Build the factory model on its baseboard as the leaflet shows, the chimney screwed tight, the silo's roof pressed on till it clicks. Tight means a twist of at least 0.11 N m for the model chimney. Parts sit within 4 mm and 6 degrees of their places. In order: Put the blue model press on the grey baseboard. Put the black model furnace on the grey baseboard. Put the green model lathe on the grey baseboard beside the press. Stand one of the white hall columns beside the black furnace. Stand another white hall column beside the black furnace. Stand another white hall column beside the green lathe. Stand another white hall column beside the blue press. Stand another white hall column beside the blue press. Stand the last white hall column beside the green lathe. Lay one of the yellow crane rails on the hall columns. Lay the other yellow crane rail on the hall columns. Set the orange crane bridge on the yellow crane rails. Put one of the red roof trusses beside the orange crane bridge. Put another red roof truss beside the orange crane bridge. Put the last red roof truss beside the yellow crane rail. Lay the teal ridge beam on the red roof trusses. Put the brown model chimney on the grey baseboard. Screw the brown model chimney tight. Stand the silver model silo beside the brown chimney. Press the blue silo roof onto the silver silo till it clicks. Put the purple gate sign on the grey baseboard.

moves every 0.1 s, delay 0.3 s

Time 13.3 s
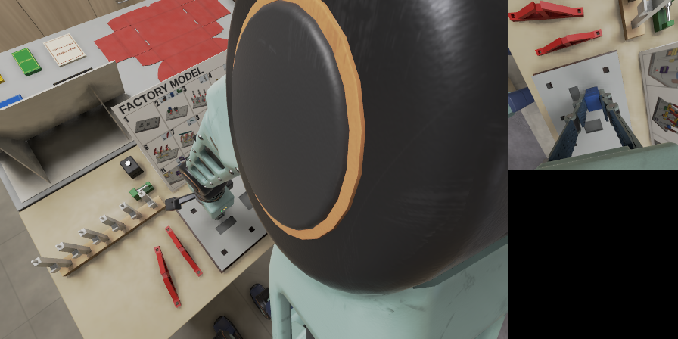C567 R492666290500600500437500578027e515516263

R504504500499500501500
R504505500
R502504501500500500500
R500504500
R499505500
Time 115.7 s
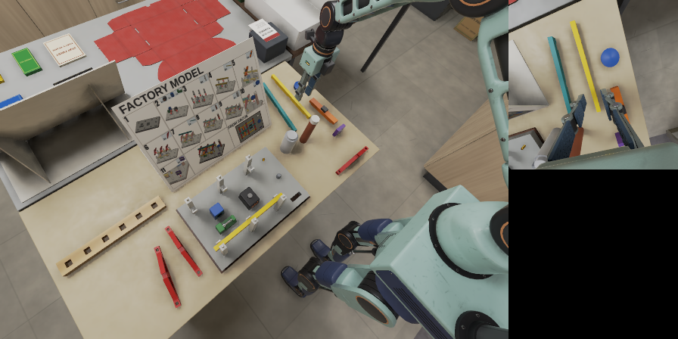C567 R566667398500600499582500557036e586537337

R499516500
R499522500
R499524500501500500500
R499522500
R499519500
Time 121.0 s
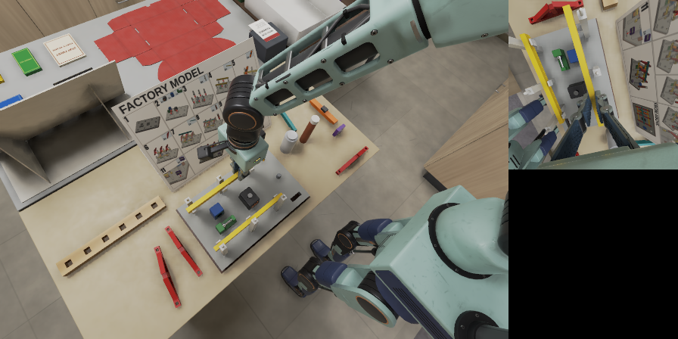C567 R509651312501600500436501577011e566516300

hold
R500500500
hold
hold
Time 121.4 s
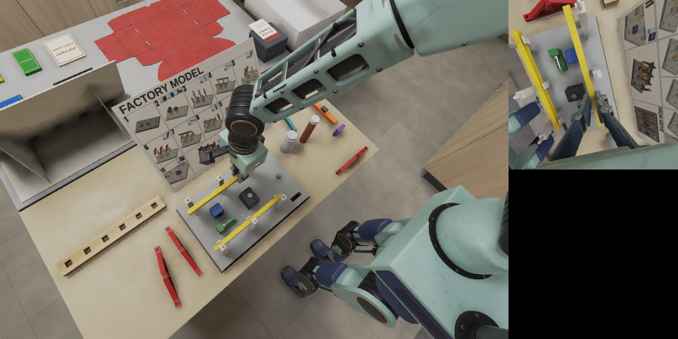C567 R509654312500600500436500577011e565518300

hold
R498501502
R495503505
R496504504
R499504501
R500504500
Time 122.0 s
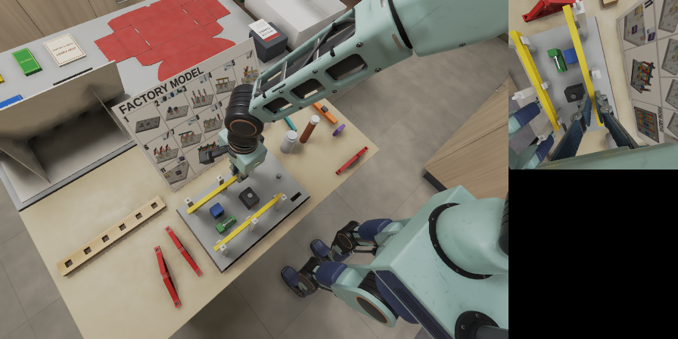C567 R508655313500600500436500577011e565518301

R500506500
R500508500
R500508500
R500506500
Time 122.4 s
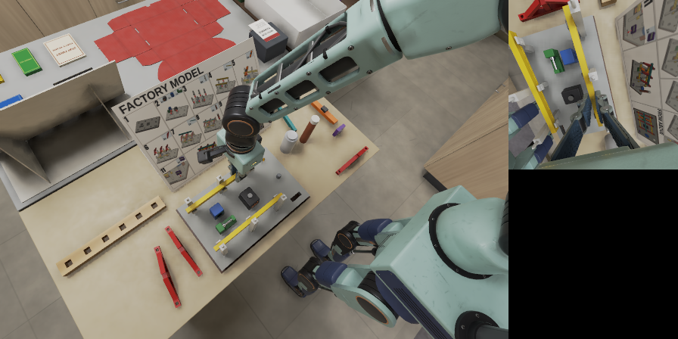C567 R508657314500600500436500577011e563520301

R499504501
R500503501
hold
hold
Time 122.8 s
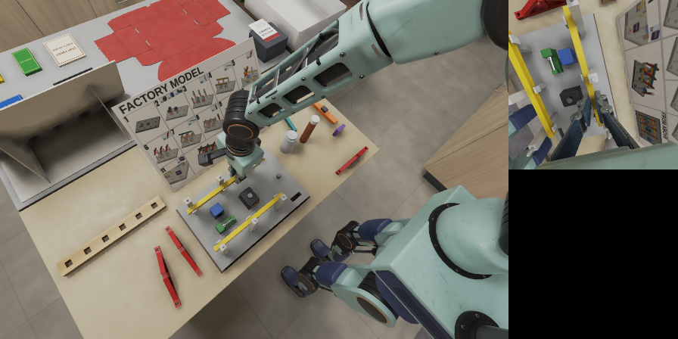C567 R508659314500600500436500577011e562522302

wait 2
R500503501500500500514
R500503501500500500504
R500502500
R501500499
R501500499500500500507
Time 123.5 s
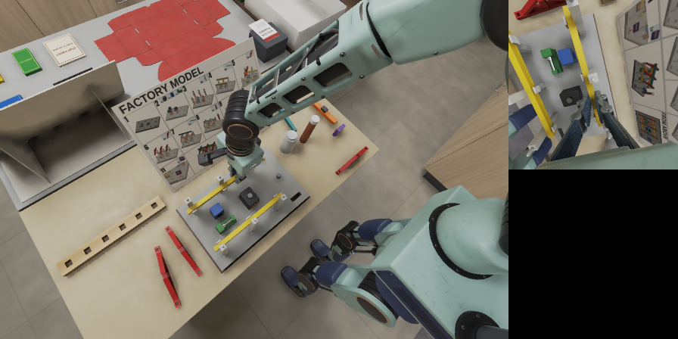C567 R508660314500600500436500577014e562522302

hold
hold
hold
R500494499
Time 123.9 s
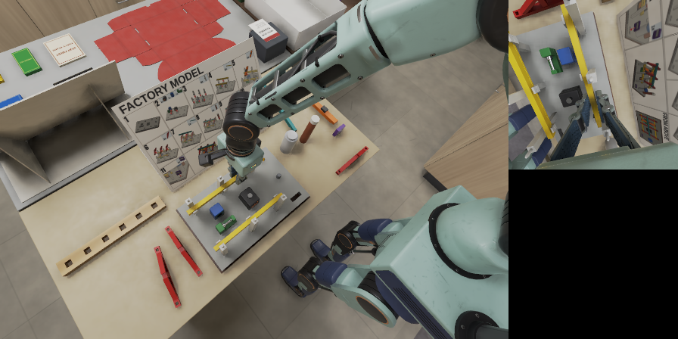C567 R508660314500600500436500577015e562522302

R500484499
R503469502500501500500
R506453506500503500500
R516450514500509500524
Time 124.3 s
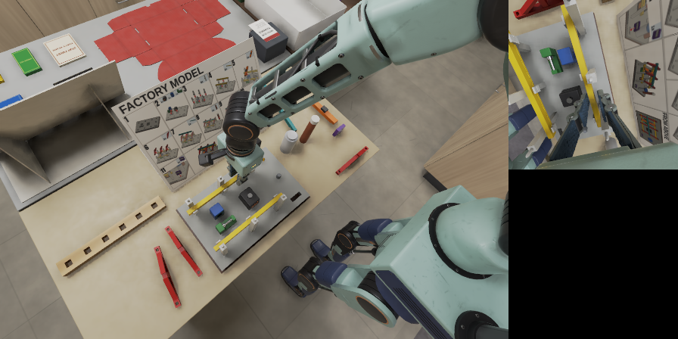C567 R508659314500600500436500577022e562522302

R528458525500515500500
R539473535499520499500
R545487541499524499500
R546497543499525499500
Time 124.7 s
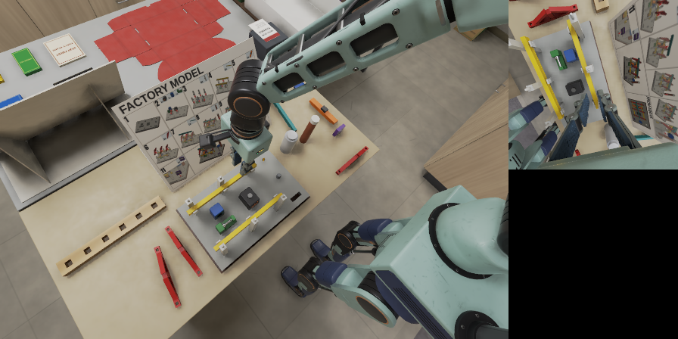C567 R511642316499600501441499581022e572511299

R547500543500525499500
R548500544500525499500
R547500542500525500500
R546500542500525500500
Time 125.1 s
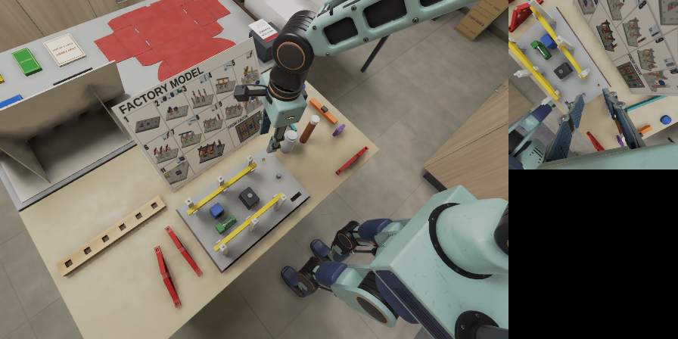C567 R529634333499600500471500596046e585505301

R547500543500525499500
R547500542500524499500
R548501543501525499500
R547502543501525500500
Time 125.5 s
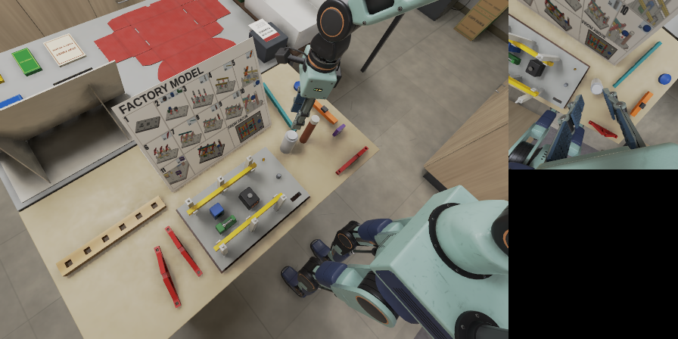C567 R550634352499600500510500600046e593503306

R546504542500524500500
R543512538500522499500
R538523534501520499500
R531535528501516500500
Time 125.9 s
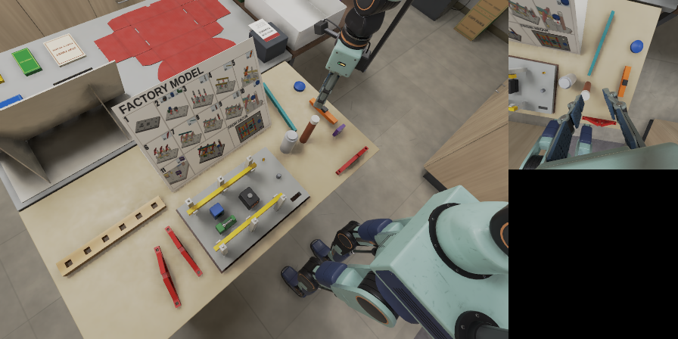C567 R570635370499600500546500589046e598505313

R522544520501512500500
R514549512501508499500
R505551506
R501546502501501500500
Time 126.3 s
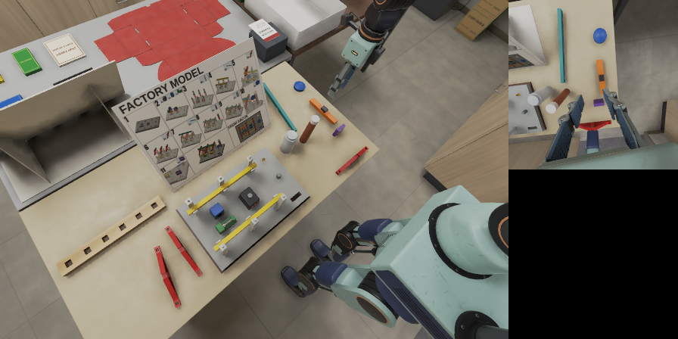C567 R587644385500600499570501571046e601514324

R500535500
R500521499
R499508499
hold
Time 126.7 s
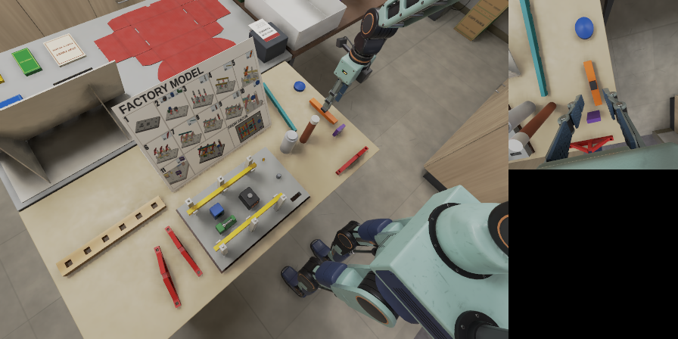C567 R591665389500600499576500565046e600527336

hold
R500500500
hold
hold
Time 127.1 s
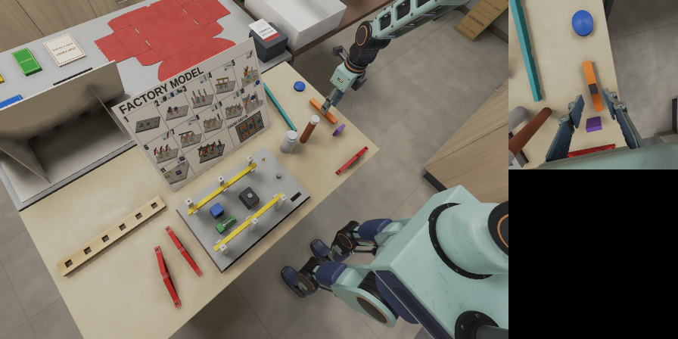C567 R591670389500600500576500565046e600530338

R499509503
R499518505499501500500
R500522504
R500521502
R500513500
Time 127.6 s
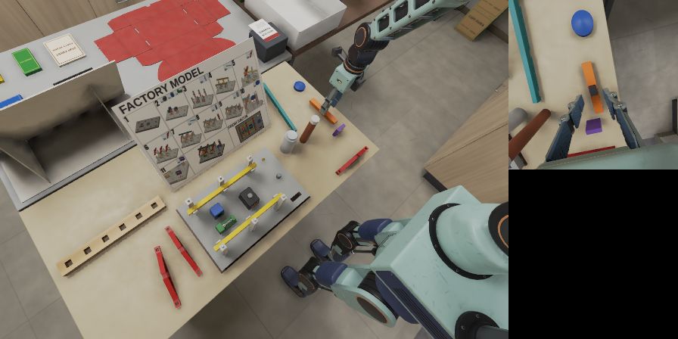C567 R590673390500600500576500565046e599531339

R500504500
hold
R500499500501500500460
R500500500501500500460
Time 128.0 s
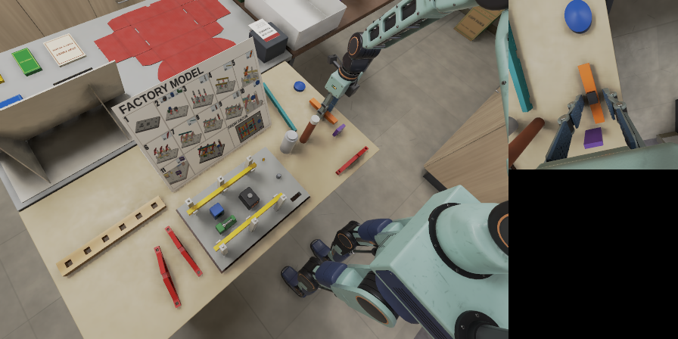C567 R590680390500600499576500565046e599538343

R500500500500500500460
R500500500500500500463
hold
hold
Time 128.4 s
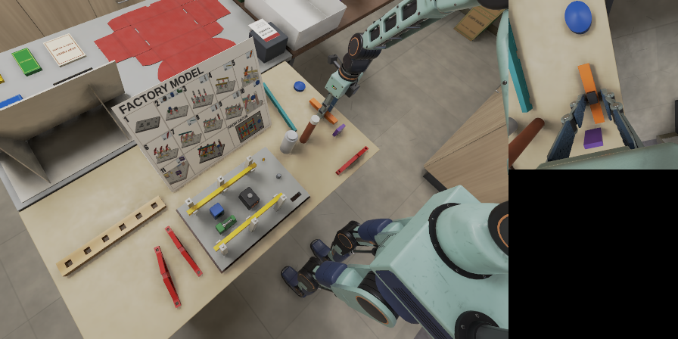C567 R590680391500600500576500565031e599537342

R500499500
R500492500
R500485500
R500481500e498488493
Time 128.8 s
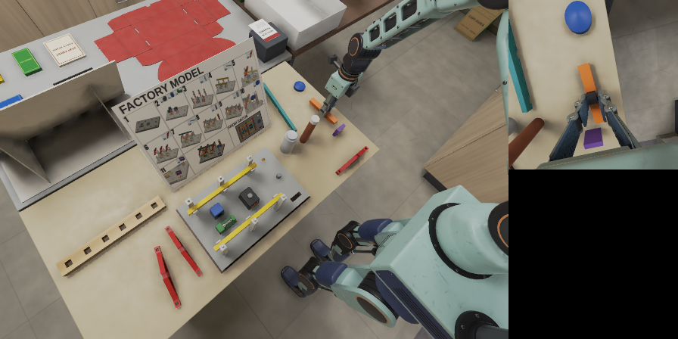C567 R590680391500600500576500565021e599537342

R500482500e498489493
R499489500499500500500e499494496
R500497500
hold
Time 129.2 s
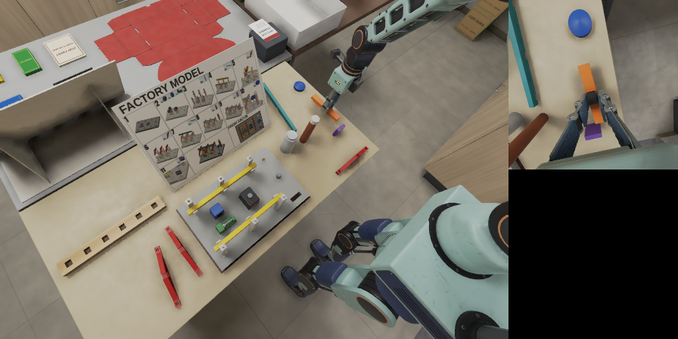C567 R590674391500600500576500565021e599533340

hold
R500489500
R500476500
R499458498
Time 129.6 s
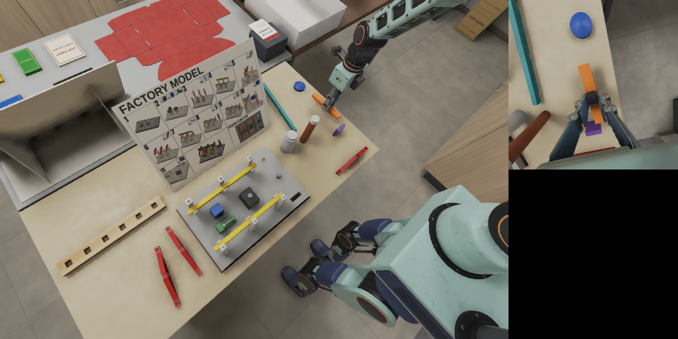C567 R590672391500600500576500565021e598532339

R496446495
R488441487
R480447477
R471459467
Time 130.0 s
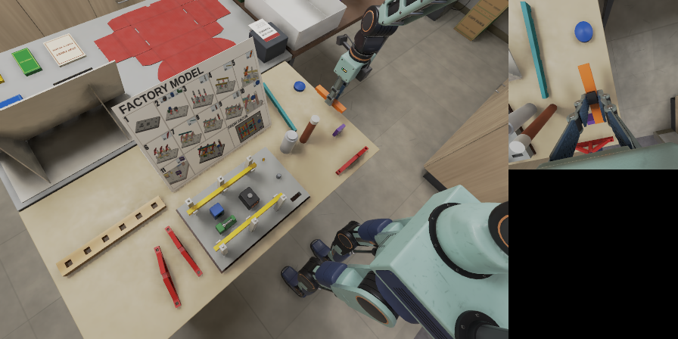C567 R590659390500600500576500565021e599525335

R464473459
R459486454
R457494452
R457499451499501500500
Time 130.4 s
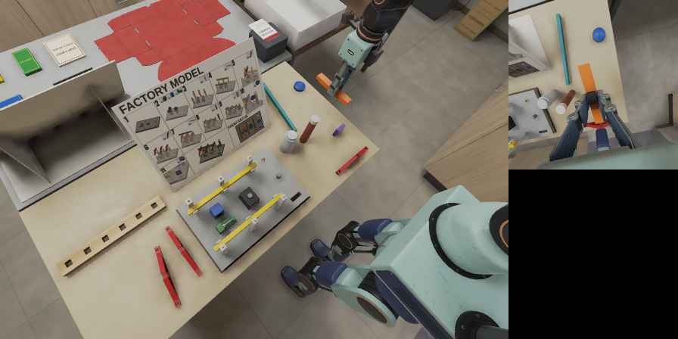C567 R580638379500600500576500565021e599510319

R458500451
R458500451
R458500452
R458500451
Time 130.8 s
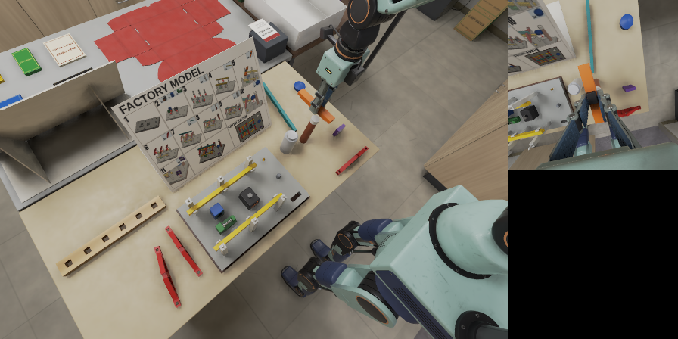C567 R562636358500600500577500564021e592503306

R458500452
R458500452
R457499451
R458500451
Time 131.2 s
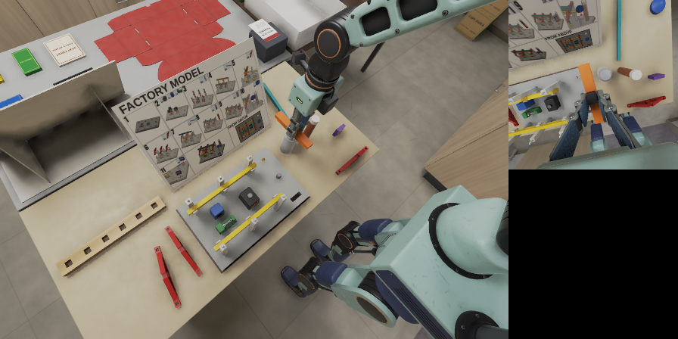C567 R544636337500600500577499564021e586501296

R459500452
R458500452
R458500452
R459502451
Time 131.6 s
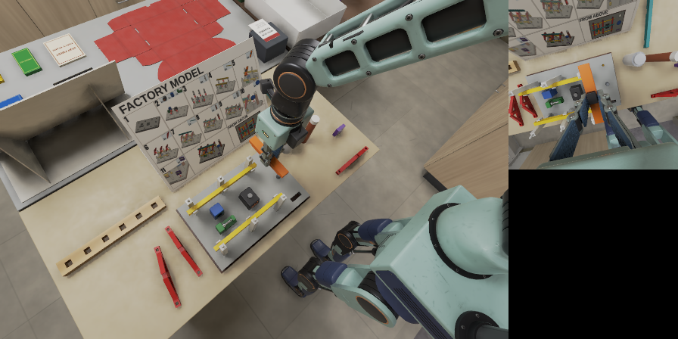C567 R526636315500600500577500564021e579502287

R460506453
R468521463
R477535473
R487536486
